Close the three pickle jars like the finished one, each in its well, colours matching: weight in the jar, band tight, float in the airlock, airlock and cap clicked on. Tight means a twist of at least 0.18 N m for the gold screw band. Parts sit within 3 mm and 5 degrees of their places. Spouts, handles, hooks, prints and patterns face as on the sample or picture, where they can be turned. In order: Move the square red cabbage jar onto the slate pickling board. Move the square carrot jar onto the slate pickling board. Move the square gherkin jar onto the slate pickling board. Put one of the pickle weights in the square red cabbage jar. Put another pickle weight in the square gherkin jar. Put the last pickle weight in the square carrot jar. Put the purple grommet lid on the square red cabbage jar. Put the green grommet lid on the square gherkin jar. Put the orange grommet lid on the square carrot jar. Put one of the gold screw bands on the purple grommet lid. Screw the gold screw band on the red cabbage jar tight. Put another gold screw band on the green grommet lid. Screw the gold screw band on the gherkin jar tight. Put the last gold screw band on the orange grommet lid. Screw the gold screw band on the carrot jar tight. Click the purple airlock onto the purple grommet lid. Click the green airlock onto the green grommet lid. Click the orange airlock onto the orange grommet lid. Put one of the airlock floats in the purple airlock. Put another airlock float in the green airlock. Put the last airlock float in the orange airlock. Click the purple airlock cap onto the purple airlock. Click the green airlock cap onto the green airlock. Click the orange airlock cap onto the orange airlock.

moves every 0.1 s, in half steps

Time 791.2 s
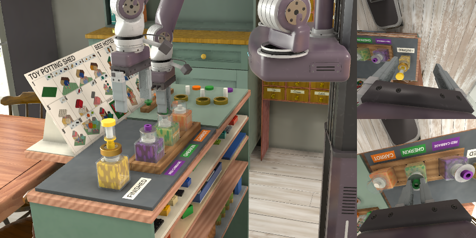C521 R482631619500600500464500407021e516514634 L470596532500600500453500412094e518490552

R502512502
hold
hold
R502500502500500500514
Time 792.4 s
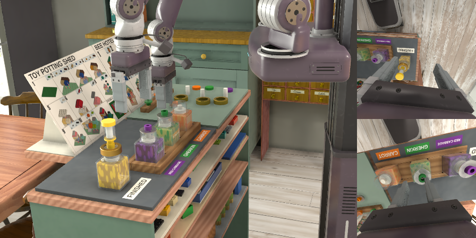C521 R483627626500600500464500407042e517511638 L470596532500600500453500412094e518490552

R509492604
R508504610
R508510610500500500500
R509512608
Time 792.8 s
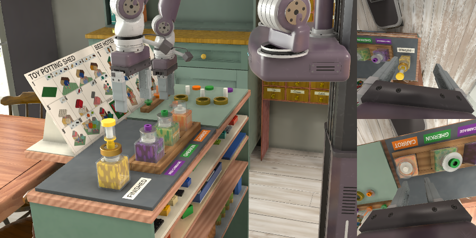C521 R484628648500600499464499407042e515508651 L470596532500600500453500412094e518490552

R509514606
R509518606
R510524610
R509528608
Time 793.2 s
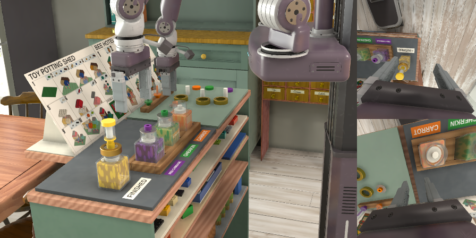C521 R486632670500600499464499407042e513510666 L470596532500600500453500412094e518490552

R507530604
R509532606
R509534606
R509534604
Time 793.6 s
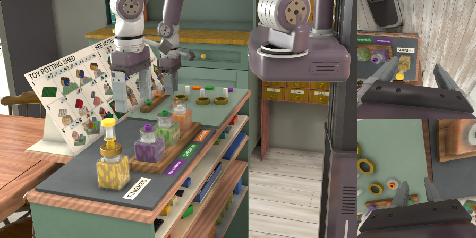C521 R487639691500600499464499407042e513516682 L470596533500600500453500412094e518490552

R507534602
R509534602
R508534600
R506534584
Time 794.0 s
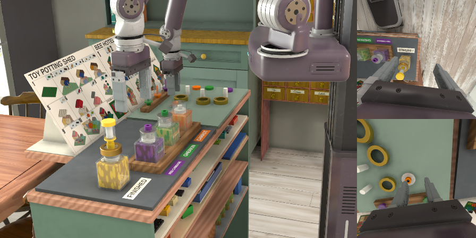C521 R489646712500600499464500407042e514524696 L470595533500600500453500412094e518490552

R505536558
R504528532
R502512514
hold
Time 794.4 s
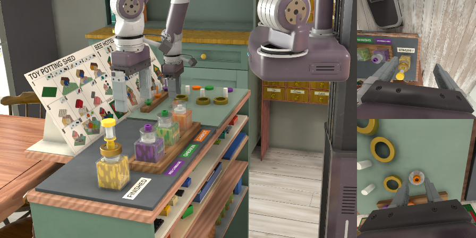C521 R489651718500600500464500407042e515531702 L470595533500600500453500412094e518490552

hold
hold
hold
hold
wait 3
